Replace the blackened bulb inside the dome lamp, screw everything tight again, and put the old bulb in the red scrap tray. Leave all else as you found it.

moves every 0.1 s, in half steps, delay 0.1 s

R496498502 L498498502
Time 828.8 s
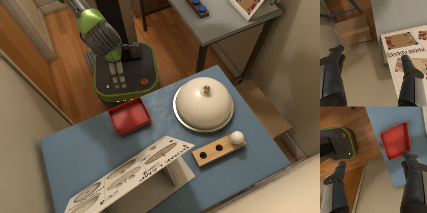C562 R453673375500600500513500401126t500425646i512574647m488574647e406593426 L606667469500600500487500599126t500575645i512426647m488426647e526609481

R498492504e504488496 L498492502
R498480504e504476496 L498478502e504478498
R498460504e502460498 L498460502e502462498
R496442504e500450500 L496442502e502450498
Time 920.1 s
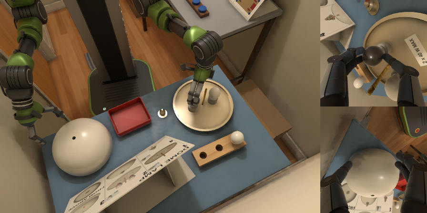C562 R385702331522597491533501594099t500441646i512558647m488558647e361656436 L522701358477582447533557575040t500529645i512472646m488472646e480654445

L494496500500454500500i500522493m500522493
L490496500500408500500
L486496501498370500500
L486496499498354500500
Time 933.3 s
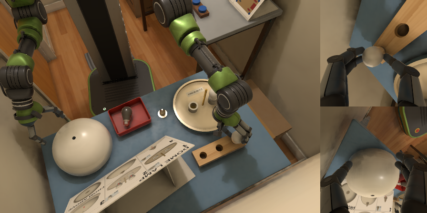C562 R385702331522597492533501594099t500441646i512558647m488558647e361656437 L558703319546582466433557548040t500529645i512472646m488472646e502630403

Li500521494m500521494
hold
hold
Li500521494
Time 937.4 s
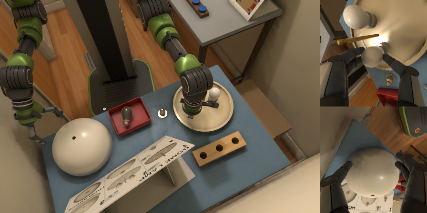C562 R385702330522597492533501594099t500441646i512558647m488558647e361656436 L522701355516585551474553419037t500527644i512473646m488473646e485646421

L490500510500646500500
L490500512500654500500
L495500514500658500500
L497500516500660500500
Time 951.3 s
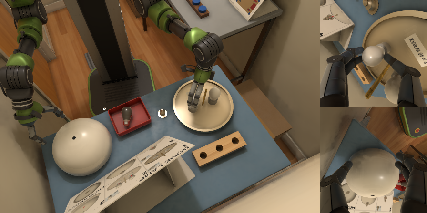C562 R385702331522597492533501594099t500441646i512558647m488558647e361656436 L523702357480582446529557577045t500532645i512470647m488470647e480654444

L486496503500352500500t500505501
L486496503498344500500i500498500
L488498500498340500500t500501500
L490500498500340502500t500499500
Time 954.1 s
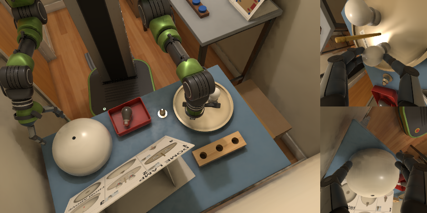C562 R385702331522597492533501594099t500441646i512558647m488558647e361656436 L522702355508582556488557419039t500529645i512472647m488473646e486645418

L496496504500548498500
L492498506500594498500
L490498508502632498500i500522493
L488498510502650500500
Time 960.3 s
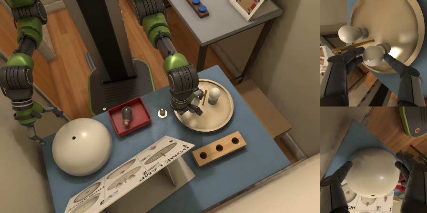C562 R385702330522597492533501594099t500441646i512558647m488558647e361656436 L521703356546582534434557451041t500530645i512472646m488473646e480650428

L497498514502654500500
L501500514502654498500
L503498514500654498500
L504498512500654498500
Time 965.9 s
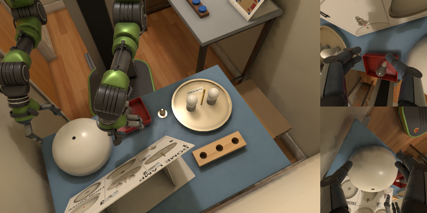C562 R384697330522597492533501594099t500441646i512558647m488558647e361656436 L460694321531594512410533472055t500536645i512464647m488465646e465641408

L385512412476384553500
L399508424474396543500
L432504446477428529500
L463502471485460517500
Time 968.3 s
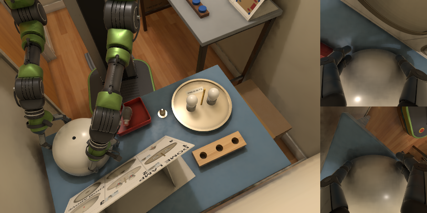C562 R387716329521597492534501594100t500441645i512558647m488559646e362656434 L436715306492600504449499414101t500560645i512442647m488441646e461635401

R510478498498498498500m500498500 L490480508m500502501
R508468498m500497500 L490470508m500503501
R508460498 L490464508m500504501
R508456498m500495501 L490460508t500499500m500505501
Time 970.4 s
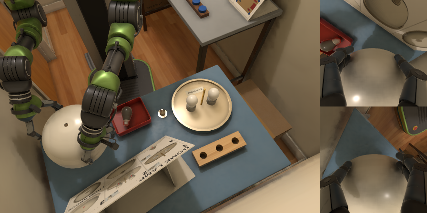C562 R391687330521597492532501595101t500440645i512558647m488560646e363656432 L440687308492600504450499413098t500558646i512447647m488438646e463640407

R599444524500488498500 L590448553502490502500t500499500
R607460526500488498500 L598464557502490502500
R611474528500486498500t500504501m500488501 L602478558502488500500t500499500i500499500
R613484528500486496500m500487501 L604488558502488500500
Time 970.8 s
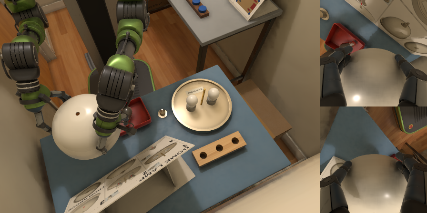C562 R404678333521597493526501597101t500440645i512558647m488560647e365656428 L454678314491600503456499410100t500559645i512445647m488439647e468643413

R615490528500486496500 L604494560502488500500t500498500
R615492530500486496500 L604496558500490502500
R615492530500486496500t500505501m500487501 L604496558500490502500t500497501i500501500
R615492530498488496500 L604496558500490502500
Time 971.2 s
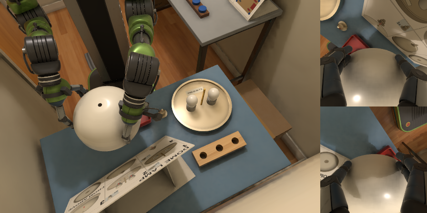C562 R421677338522597495518501598101t500440646i512558647m488559646e369655426 L472677323492600503463500407100t500559645i512444647m488439647e474647420

R615494530500488498500 L604496558502490502500
R617492530500486498500t500506500m500486501 L604496558502490502500t500496500m500505500
R615492528500486496500 L602496556502488502500t500494500i500502500m500507500
R617492528500486496500 L602498556500488500500t500493500i500503500m500507501
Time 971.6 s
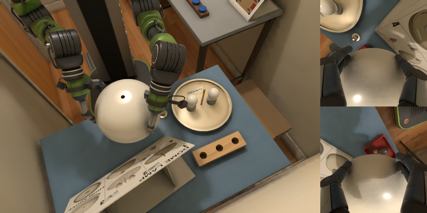C562 R438677342522598497511501599101t500440646i512558647m488559646e374654423 L490677331491600502469499405100t500559646i512445647m488439647e479649426

R615492528500486496500 L602498556500488500500t500495501i500502500
R617492528498486496500t500506501m500485501 L602496556500490500500t500497501i500499500m500506501
R617492528498488496500 L602496556502490502500t500498501m500505501
R617492528500488496500 L602496554502490502500t500498500i500498500
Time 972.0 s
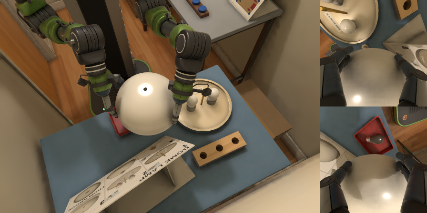C562 R455677347522598498504501600101t500440645i512558647m488559646e382652419 L507677339491600501477499403098t500558646i512447647m488438646e483650430

R617492528500488496500m500484501 L602498554502490502500t500498500i500498500m500504501
R617492528500486496500 L602498554502488500500t500499500
R617492530500486496500t500506502 L600496554500488500500
R617492530500486496500 L600496554500488500500
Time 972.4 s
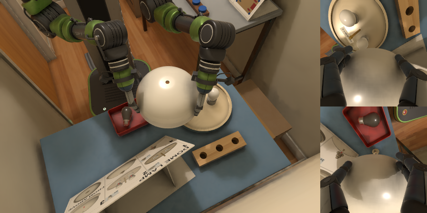C562 R472677351522598500497501600101t500440645i512558647m488559646e392648417 L525677347490600501483499401100t500559645i512445647m488438646e488650432

R617492530500486496500m500484501 L600496554500490500500t500498501
R617494530500486496500 L600500554500490502500t500497501i500501500m500505501
R615506528500488496500t500507501m500484501 L596512553500490502500t500496501
R607522526500488496500m500483501 L588530549500490502500t500493500i500503500m500507501
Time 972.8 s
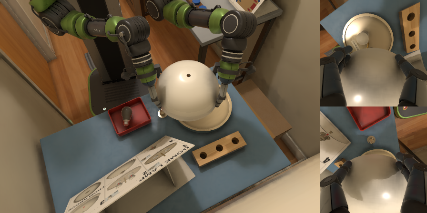C562 R489678355522598502490501599101t500440646i512558647m488559646e402643414 L543677355491600500490499400101t500559646i512444647m488438646e494649433

R589548521500488496500 L569554540500492500500t500492500i500504500m500509501
R567572516 L547578530500494500500
R540590511 L523598521t500495501i500501500m500508501
R524598507 L504606512t500497501i500499500m500507501
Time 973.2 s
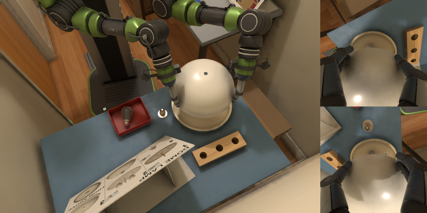C562 R503685358521598503483501599100t500440646i512558647m488559646e411638413 L557684361490600500497500400098t500558645i512448647m488438646e498648435

R512598504t500507501 L494606506t500498501i500497500m500506501
R508588502 L490594504t500498500m500505501
R508558502m500482502 L488566504t500498500i500497500
Rt500507500 L488536504m500504501
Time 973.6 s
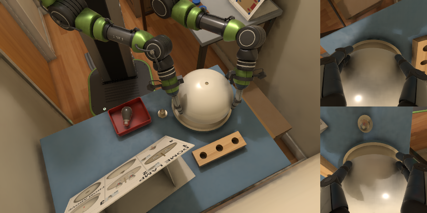C562 R505702359522598503483500598100t500440646i512558647m488559646e413636413 L559701363491600500498500400100t500559646i512446647m488438646e498649436

hold
R506494502 L488502502
R506492502t500507501m500482501 Lm500504501
Lt500496501i500501500m500505501
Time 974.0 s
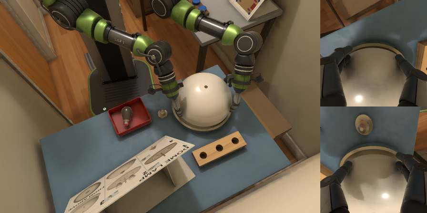C562 R505706359522597503483501598100t500441645i512558647m488559647e413636412 L559706363491600500498500400101t500559645i512445647m488438646e497649437

hold
R504490500 L486500499
R502490498 L484502497t500495501i500501500m500506501
R502494498m500481501 L482504499i500502500
R504498498t500508501 L484508501t500494501m500507501
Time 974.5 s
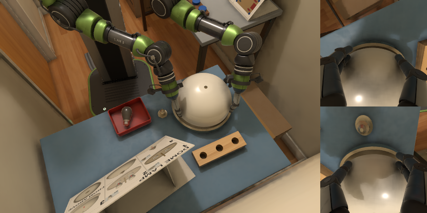C562 R505707359522597503483501598100t500441645i512558647m488558647e413636412 L558706362491600500498499400100t500559646i512445647m488438647e497649436

R506502500 L486510501t500495500
R506506500 L488514500m500506501
R508508500 L488514500t500496500i500499500
R508508500 L488516502t500497501m500505501
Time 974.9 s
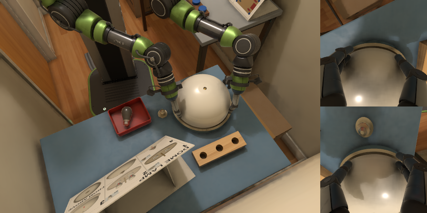C562 R504708359522597503483500598100t500441645i512558647m488558647e413636412 L558708362491600500498499400099t500559645i512447647m488438646e497649436

R508506502 L488516502t500498501i500498500
R508506502 L488514502m500504501
R508504502t500508502 L488512502m500504500
R508502502 L488510502t500494500i500501500m500506500
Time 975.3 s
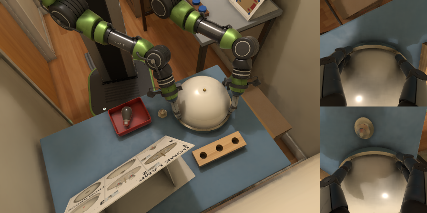C562 R504711358522598503483501598100t500441645i512558647m488558647e414635412 L558711362491600500498499400100t500559646i512445647m488439647e497649436

R508498502 L490508502t500491501i500504500m500509501
R506498502
R500498500 L496506504t500494501i500501500m500507501
R492498500 L504506504t500496500i500499500m500506501
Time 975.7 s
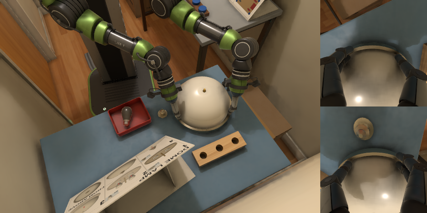C562 R504712359522597503483501599100t500440646i512558647m488558647e414635412 L558712362491600500498499400098t500559646i512448647m488438646e497649436

R484496501 L512504504t500497500i500497500m500505501
R480492499 L518498505
R482484499t500504500m500486500 L516486503i500499500m500503501
R486476499t500500499m500491500 L510478504t500503500i500496499m500499500
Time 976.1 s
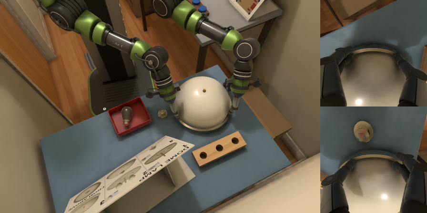C562 R503712359523597503482501598090t500446647i512558647m488550647e412637412 L559713362490600500497500400095t500556645i512446647m488443647e499648435

R492478498t500495499m500496500 L504478502m500499500
R494486500t500493499m500502500
R496494502500500500500m500510500 Li500498500
R496496502m500514499
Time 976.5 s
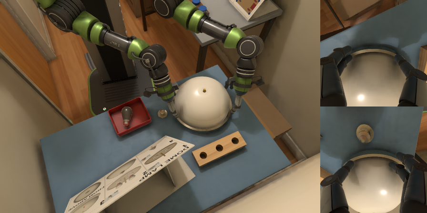C562 R501709358523597503483501598089t500444646i512558647m488543647e410639413 L561710363490600500497500400099t500559646i512443646m488443647e500648435

Rm500512499
Rm500508499
hold
hold
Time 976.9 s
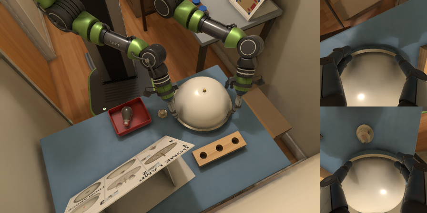C562 R501709358523597503483501598098t500441646i512558647m488556647e409639413 L561710363490600500497500400100t500559645i512442646m488442647e500647435

R498498500
R496498500
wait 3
R498482500 L498480500t500496500i500505500m500503500
R496462500 L496458500t500488500i500512500m500511500
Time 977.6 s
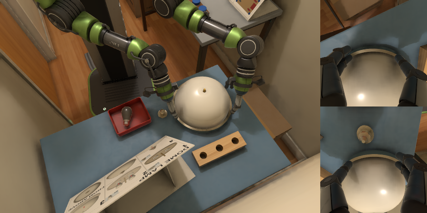C562 R501709358523597503483501598099t500441646i512558647m488558647e409639413 L561710363490600500497500400100t500559645i512442646m488443647e500647435

R490434500508500498500 L494424500t500488500i500512500m500511500
R476414501516502497500 L486398501500502498500t500488500i500512500m500511500
R440412504524504497500 L462380497502506498500t500488500i500512500m500511500
R402420510526504499500 L432376492502510498500t500488500i500512500m500512500
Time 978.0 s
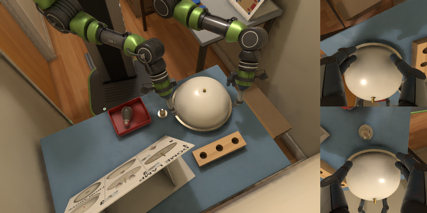C562 R499699358524597507483497599099t500441646i512558647m488558647e407640413 L560698362491600500496499400074t500546646i512455646m488454647e499648435

R371438517524506501500 L396390490502512498500t500494500i500510500m500511500
R355450523516506505500 L371410487502514496500t500493499m500505499
R347462530508506508500 L351436487504516496500t500497500i500503500m500503500
R347470534502506512500 L343460488504518496500t500492499i500505499m500505499
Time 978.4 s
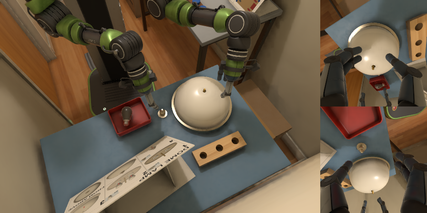C562 R480689360524595517487486598099t500441646i512558647m488558647e395647415 L544682360493600501490500401053t500536645i512466647m488465646e493650436

R347480538495506518500 L339486488504518496500t500484497i500512498m500513498
R351486539489508522500 L339508488504520496500t500501500i500500501m500501500
R367492539479510533500 L341534486502520496500t500505501i500497501
R391494532471512539500 L347554485502522496500
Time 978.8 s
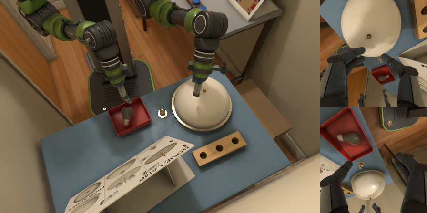C562 R456686366517598513492488599099t500441646i512558647m488558647e381653424 L520679358496600504480503402039t500528644i512471646m488472646e483653440

R429496523475508533500 L359576483502522494500
L373592481502524494500
R484500505492502510500 L395602478502522494500
R494500502 L419598477502520496500
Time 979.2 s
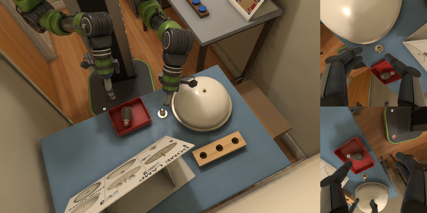C562 R445685369501600501497499600099t500441646i512558647m488558647e374655430 L498691355500600506468506406049t500534645i512467647m488467646e475655446

L449570484500514496500
L474538493500508498500
hold
hold
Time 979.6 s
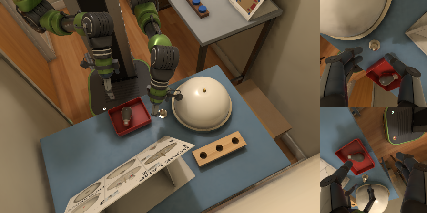C562 R444685369500600500497500600099t500441646i512558647m488558647e374655430 L490702352503600507461507408050t500534645i512467647m488467646e473655448

hold
L498498500
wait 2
L502522502
L504546502
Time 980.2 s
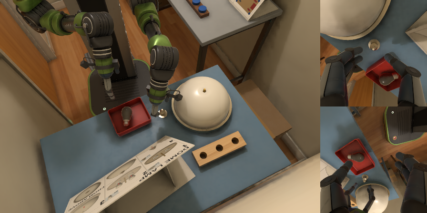C562 R444685369500600500497500600099t500441646i512558647m488558647e374655430 L489703352503600506461507408050t500534645i512467647m488467646e472655448

L506562502
L504562502
L502552502
L500542502
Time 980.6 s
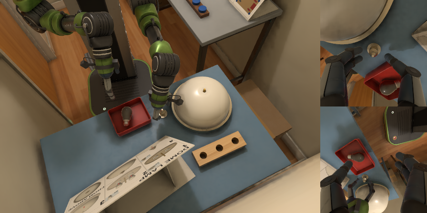C562 R444685369500600500497500600099t500441646i512558647m488558647e374655430 L490712352503600507461507408050t500534645i512467647m488467646e473655448

L498526502
L498514502
hold
hold
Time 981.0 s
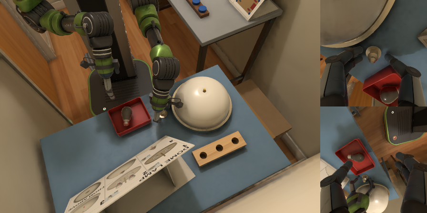C562 R444685369500600500497500600099t500441646i512558647m488558647e374655430 L490716352503600507461507408050t500534645i512467647m488467646e473655448

hold
Lt500496500i500504500m500504500
Lt500488500i500512500m500512500
Lt500488500i500512500
Lt500488500i500512500m500512500
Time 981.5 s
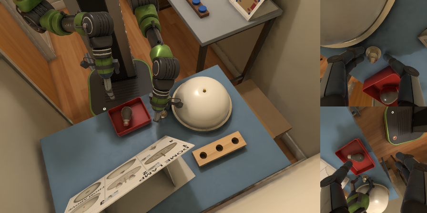C562 R444685369500600500497500600099t500441646i512558647m488558647e374655430 L490716352503600506461507408037t500528646i512473647m488473647e473655448

Lt500488500i500513500m500512500
Lt500496500i500502500m500502500
Lt500492497i500506498m500505498
Lt500484492i500512495m500513495
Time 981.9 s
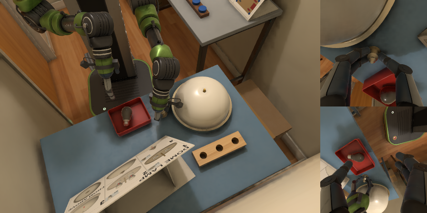C562 R444685369500600500497500600099t500441646i512558647m488558647e374655430 L490716352503600506461507408019t500518646i512483647m488482647e473655448

Lt500482491i500515494m500515494
Lt500484493i500513495
Li500514495m500516494
hold
hold
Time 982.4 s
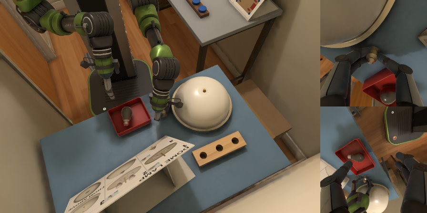C562 R444685369500600500497500600099t500441646i512558647m488558647e374655430 L490717352503600506461507408014t500515644i512485646m488483646e473655448

R498496502 L498496500
R498488502e500490500 L498488500e500490498
R498476502e500476500 L498474500e500476498
R498460502e500460500 L498460502e500460498
R498448502e502450498 L498446502e500450500
